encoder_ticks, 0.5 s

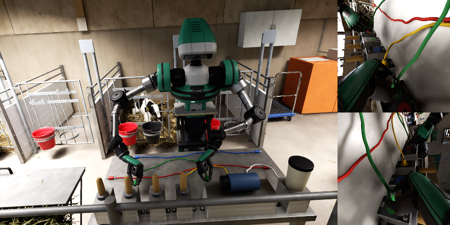R joints 26 69 -45 84 125 -38 -126, 512 -363 68, 64 -2 -77, 4 100 0, 5, tips 17 33 124, 16 59 126, 7 45 62, -10 43 56, -22 42 51. L joints 38 27 -62 98 27 -49 -40, 510 -10 72, 67 15 -73, -6 99 15, 2, tips 15 -36 124, 16 -62 125, 7 -44 63, -10 -43 56, -22 -42 51. Torso joints 350. Base. Camera 1268 -178 771, -91 -1 -41, 2 100 -5
2347,2833,1537,3006,3466,1621,615,5,17,33,124,16,59,126,7,45,62,-10,43,56,-22,42,51,2481,2355,1345,3168,2350,1495,1587,2,15,-36,124,16,-62,125,7,-44,63,-10,-43,56,-22,-42,51,350,0,0,2048

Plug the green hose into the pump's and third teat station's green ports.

2347,2780,1556,2940,3479,1587,529,0,17,48,119,18,44,121,7,45,62,-11,44,55,-21,41,51,2502,2339,1327,3097,2405,1553,1524,0,19,-51,119,19,-45,119,7,-46,62,-10,-42,56,-22,-41,52,350,0,0,2048
